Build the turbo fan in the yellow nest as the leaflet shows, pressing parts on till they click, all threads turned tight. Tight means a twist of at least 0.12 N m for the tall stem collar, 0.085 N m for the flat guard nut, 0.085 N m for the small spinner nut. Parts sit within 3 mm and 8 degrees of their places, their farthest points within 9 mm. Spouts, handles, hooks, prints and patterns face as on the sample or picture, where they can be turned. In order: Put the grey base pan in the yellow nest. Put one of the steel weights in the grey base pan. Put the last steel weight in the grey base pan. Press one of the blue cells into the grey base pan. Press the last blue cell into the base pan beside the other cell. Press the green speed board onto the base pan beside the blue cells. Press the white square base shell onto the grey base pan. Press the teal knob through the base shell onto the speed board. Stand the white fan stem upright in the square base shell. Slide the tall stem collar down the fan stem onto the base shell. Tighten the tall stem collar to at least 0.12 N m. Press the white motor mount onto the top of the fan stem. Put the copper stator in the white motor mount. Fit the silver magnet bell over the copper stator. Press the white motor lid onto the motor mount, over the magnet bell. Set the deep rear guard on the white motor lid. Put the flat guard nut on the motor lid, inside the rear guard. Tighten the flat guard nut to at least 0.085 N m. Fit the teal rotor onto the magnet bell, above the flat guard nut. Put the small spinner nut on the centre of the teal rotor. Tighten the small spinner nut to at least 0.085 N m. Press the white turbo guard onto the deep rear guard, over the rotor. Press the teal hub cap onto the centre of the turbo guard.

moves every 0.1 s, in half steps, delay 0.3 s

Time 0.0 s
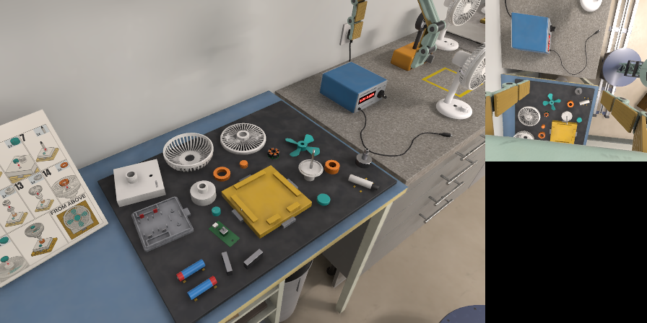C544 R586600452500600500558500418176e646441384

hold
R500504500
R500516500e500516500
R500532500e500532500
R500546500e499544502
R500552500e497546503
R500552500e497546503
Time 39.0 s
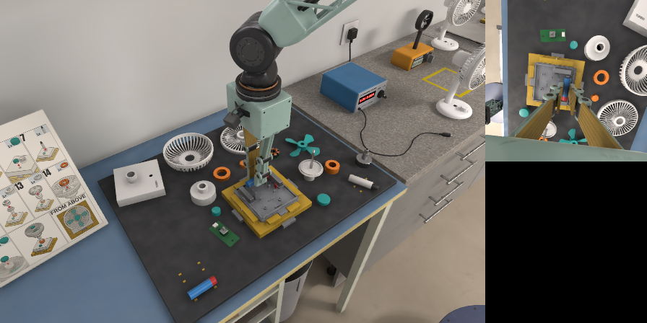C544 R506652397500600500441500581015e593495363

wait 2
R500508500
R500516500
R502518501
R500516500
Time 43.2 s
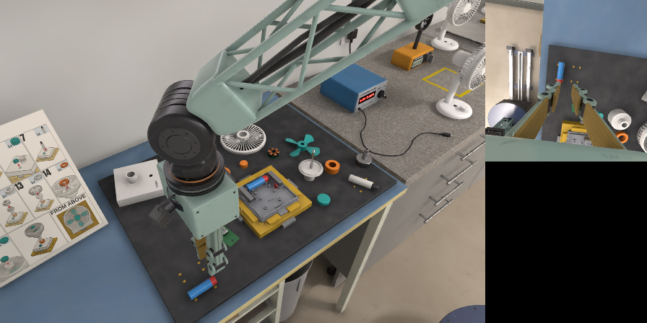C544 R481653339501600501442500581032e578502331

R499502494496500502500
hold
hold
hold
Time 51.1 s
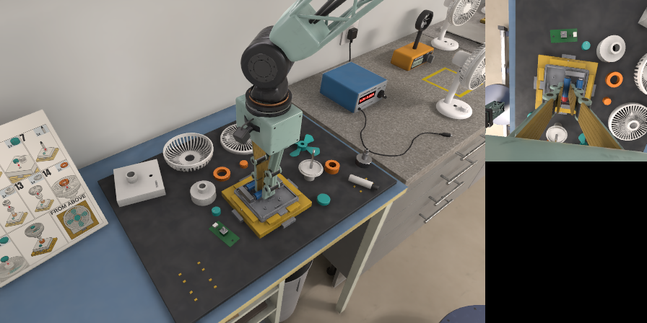C544 R511656390500600500442500581016e594493360

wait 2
R500490500
R500480500
R498470496500494500500
R493470492500484500510
R484474485500468500500
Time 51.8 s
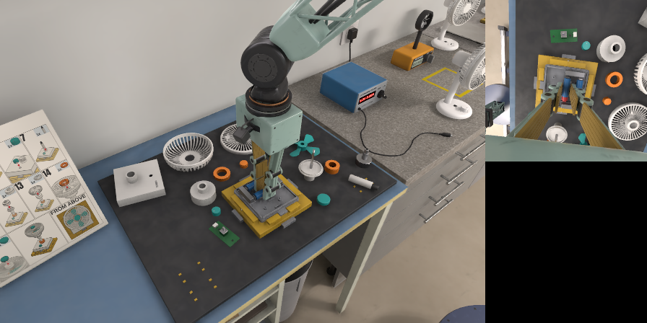C544 R511656390500600500442500581022e594492360

R478482477500454500500
R471492472500442500500
R468498467500436500500
R466500465500434500500
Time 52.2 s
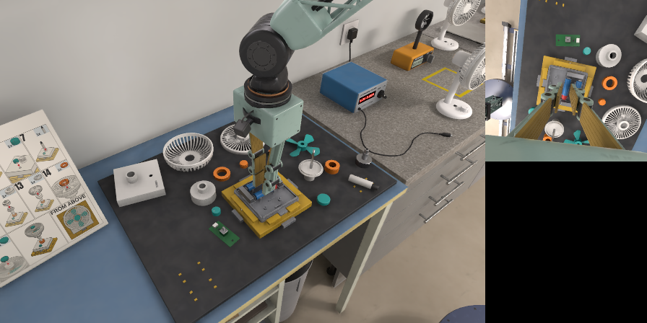C544 R510650389500600500436500577022e596490358

R466500465500432500500
R466500465500432500500
R466500465499432502500
R469502465499432502500
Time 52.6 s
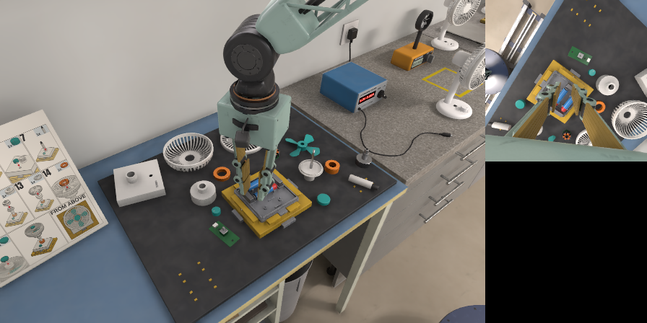C544 R503648382500600500407500538032e593492354

R466506465499432502500
R465512464499432502500
R468516467499434502500
R471514469499438502500
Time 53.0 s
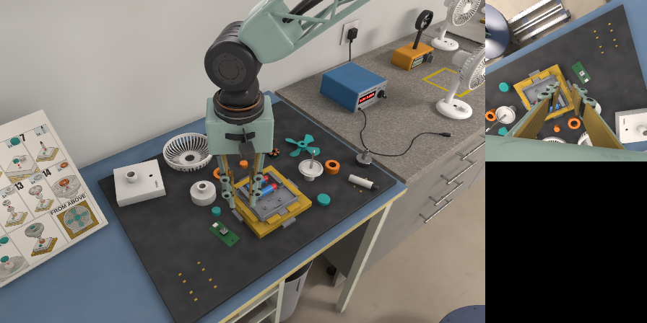C544 R497648375500600500401500489031e589494350

R473516470499444502500
R479512481500458503500
R487506487500474503500
R495502493
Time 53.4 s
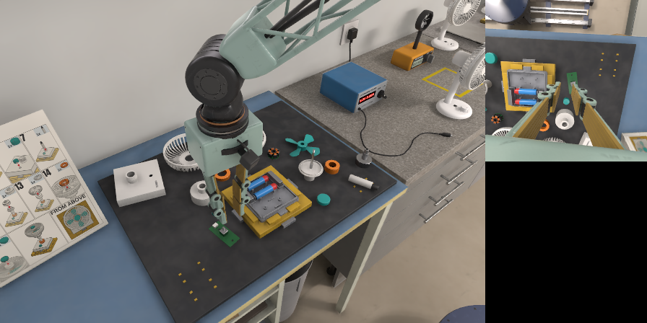C544 R490651368501600500417500444031e584499347

R497502497500498500500
R500500500500500500500
R500500500
hold
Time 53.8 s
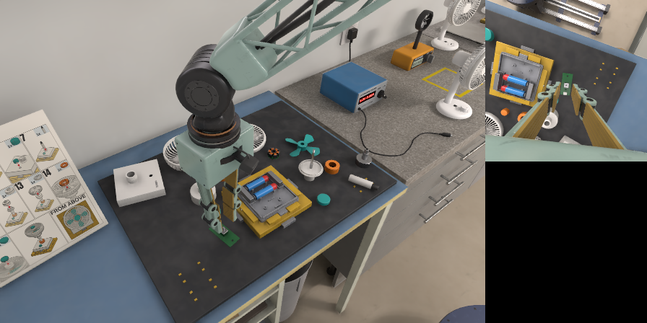C544 R487652365500600500431500428032e582501345

hold
hold
hold
hold
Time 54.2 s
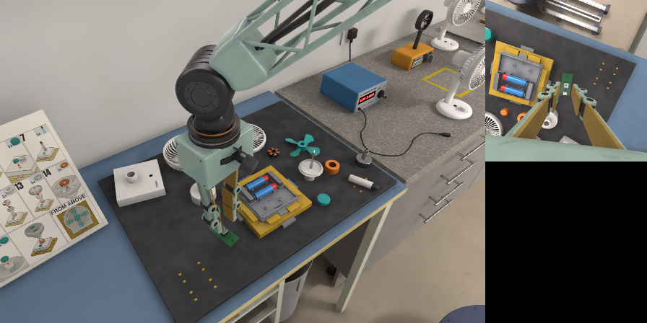C544 R487652365500600500431500428031e582501345

R501516498
R501532498
R500540500
R500536500
R500526500
R500518500
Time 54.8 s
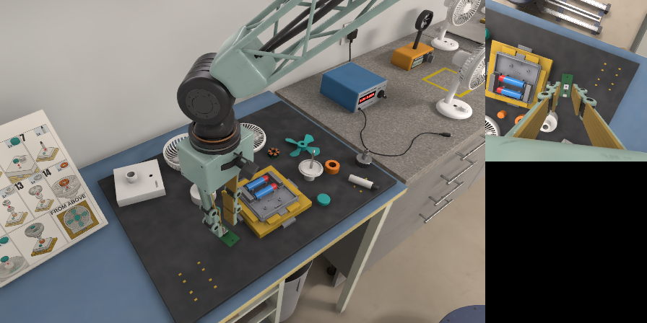C544 R487657365500600500431500428031e581502345

R500508500
R500504500
hold
R500500500500500500476
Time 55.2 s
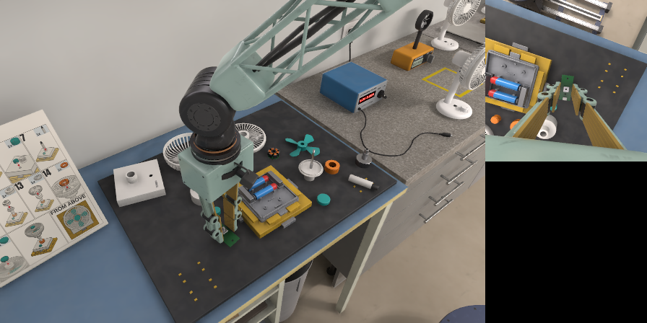C544 R487662365500600500431500428032e578505346

hold
hold
hold
hold
hold
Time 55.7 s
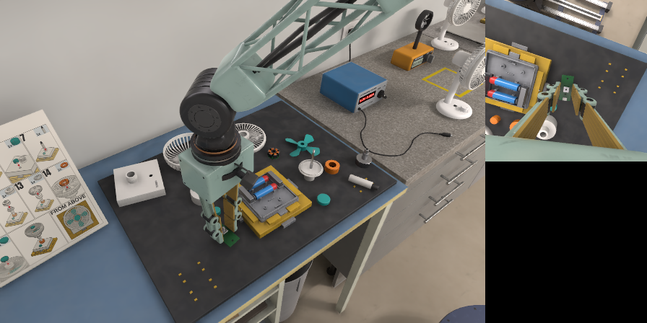C544 R487662365500600500431500428029e578505346

hold
hold
R500494500
R502486501500502500500
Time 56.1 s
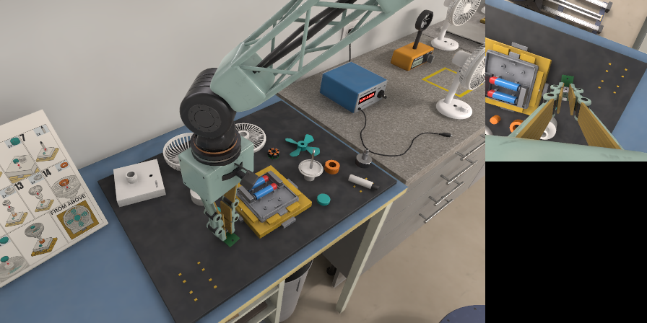C544 R487662365500600500431500428014e578505346

R507472503500512500500
R514464508500524500500
R524458514498540499500
R532458521498552499500
R538462523498560499500
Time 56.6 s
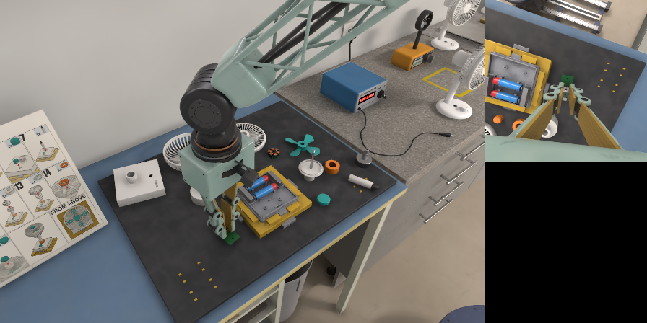C544 R487660365500600500430500429014e580503346

R538464523500564497500
R538474523500564497500
R538482523500564497500
R540492524501564498500
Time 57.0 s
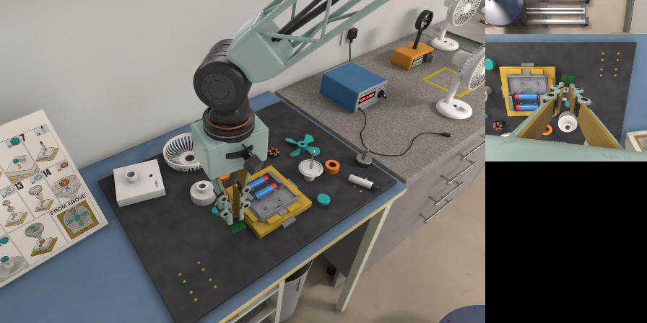C544 R493651369499600500409499459014e587496347

R538496526501566498500
R540500524500566497500
R538500523500564497500
R538502523501564498500
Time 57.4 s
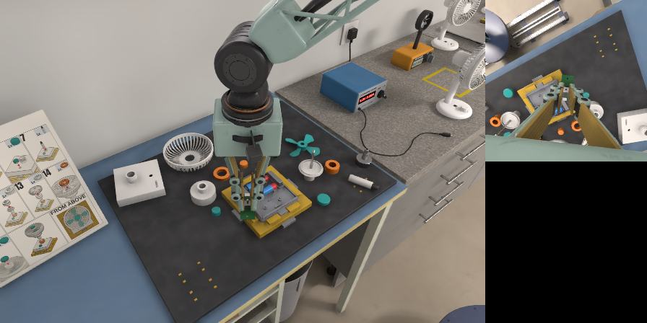C544 R500647373499600500400499499014e593490349

R538502523501564498500
R537508522501558498500
R532512518500552497500
R524512514501540498500
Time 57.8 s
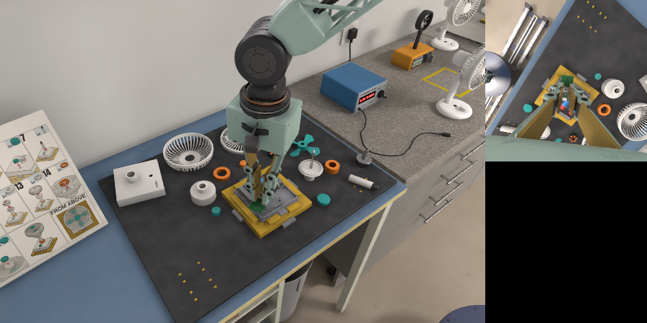C544 R509647378500600500413500550014e597487352

R515510510500526500500
hold
hold
R500500500501500498500
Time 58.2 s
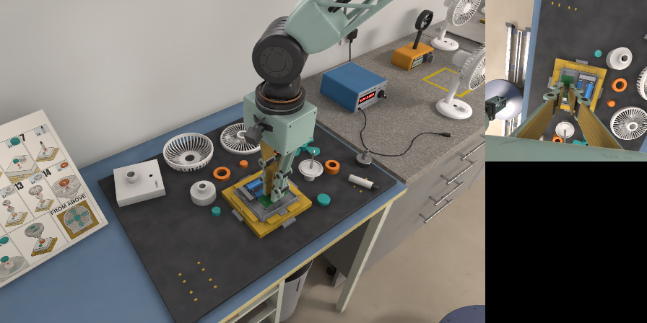C544 R516649382500600500438500578014e600486354

hold
R500500500
hold
hold
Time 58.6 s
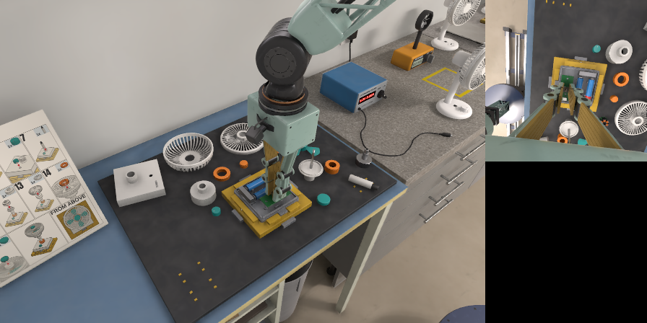C544 R517649383500600500442500581014e600485355

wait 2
R498512499
R497524500
R497528500
R500520500499498502500
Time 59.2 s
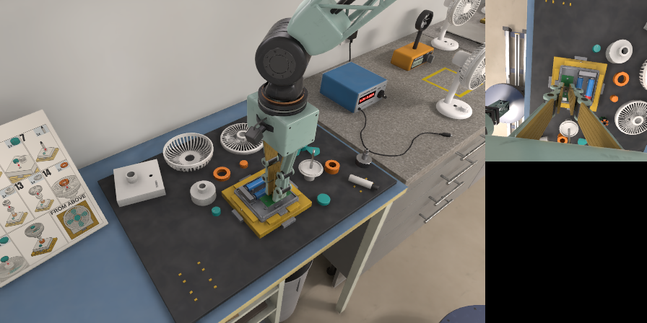C544 R517649383500600500442500581014e600486354

R500512500
R500508500
hold
R500506500
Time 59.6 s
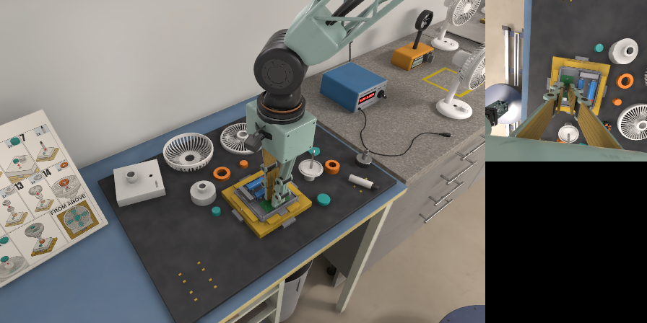C544 R517654383500600500441500581014e597488355

hold
hold
R500516500
R500524500
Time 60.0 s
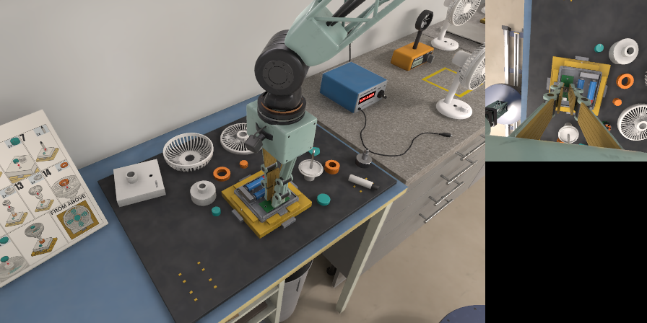C544 R517654383500600500441500581014e597488355

R500528500
R500532500
hold
hold
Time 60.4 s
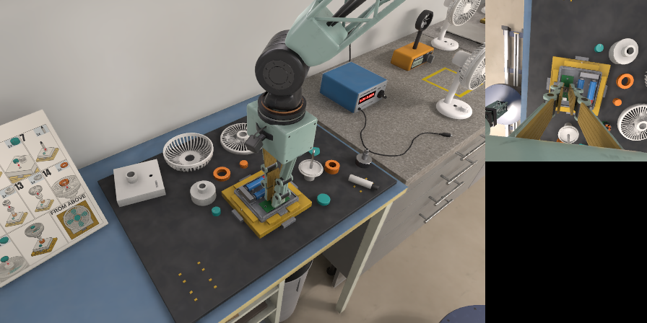C544 R517655383500600500441500581014e597488356

R500514500
R500500500
R500498500
hold
hold
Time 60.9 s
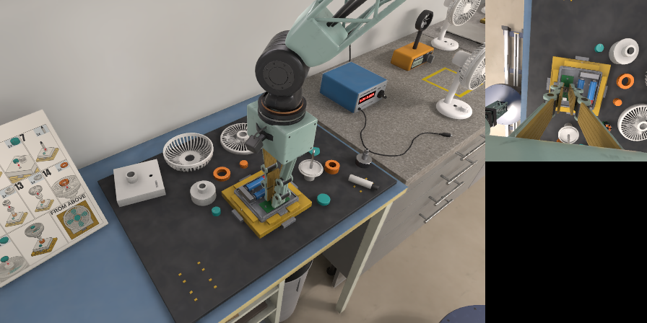C544 R517655383500600500441500581014e597488356

R500498500500500500510
R500498500500500500507
hold
hold
hold
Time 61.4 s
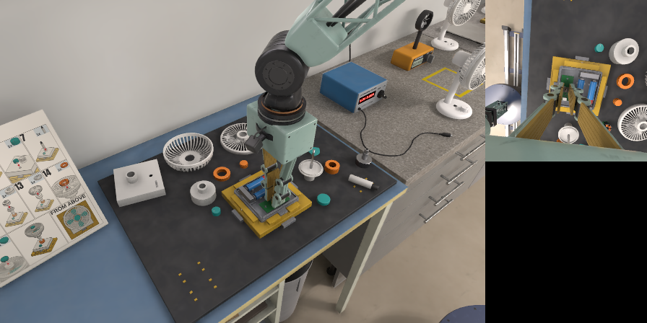C544 R517655383500600500441500581014e597488355

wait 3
R500492500
R497482500
R493468502500496500500
R485464503500490500500
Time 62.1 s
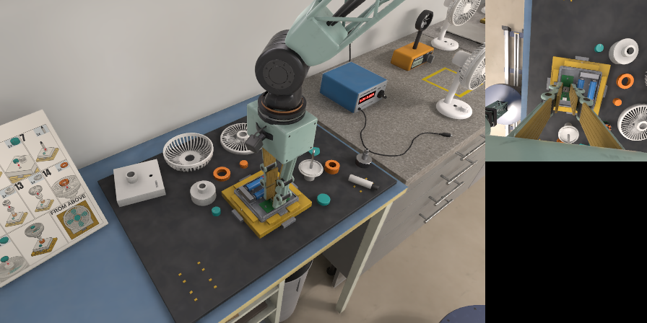C544 R517654383500600500441500581021e597488355

R463466508502476501500
R437476511503462503523
R412488517503448503500
R398498521503438503500
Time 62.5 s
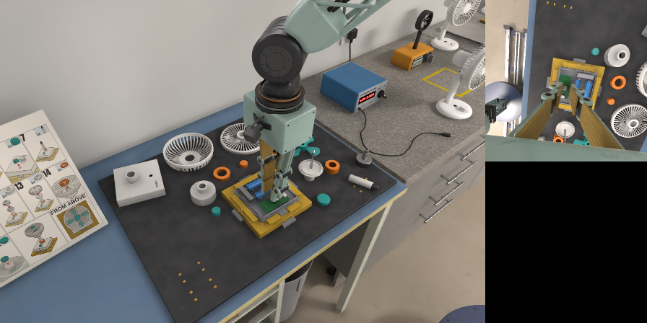C544 R515648383499600500437500578021e599486355

R388504525505432504500
R386506524505430507500
R386504524507430508500
R388504525507432508500
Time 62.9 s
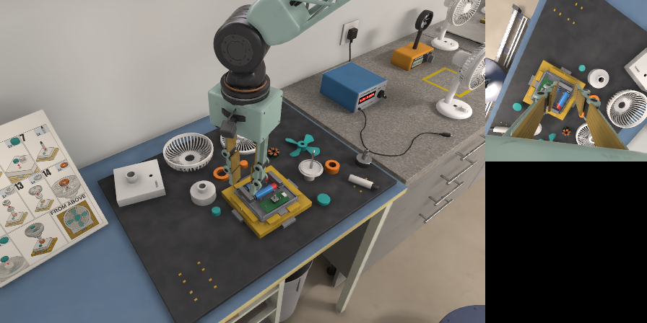C544 R496645387499600501412498548044e592493356

R386504524509432508500
R386506524509430508500
R387506522509430508500
R388506525509432508500
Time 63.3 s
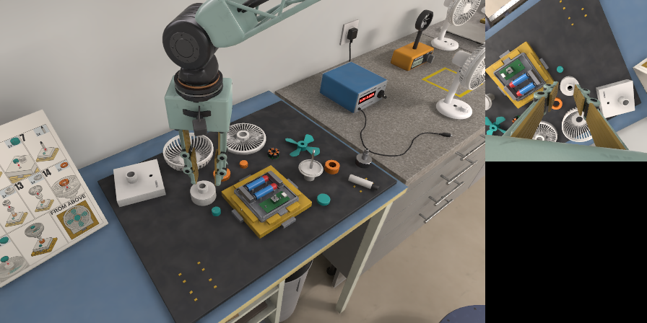C544 R473645392496600503400496500044e580507358

R389506524511434506500
R394506523511438506500
R407508520511446506500
R422506517508454506500
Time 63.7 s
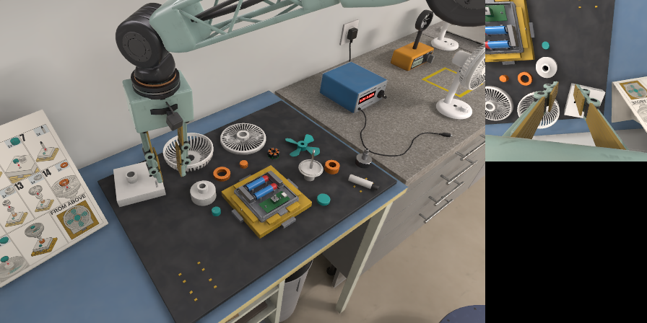C544 R450646397493600505412496452044e567526360

R433502516508460506500
R445504515506468505500
R457504509505478504500
R475504506505488504500
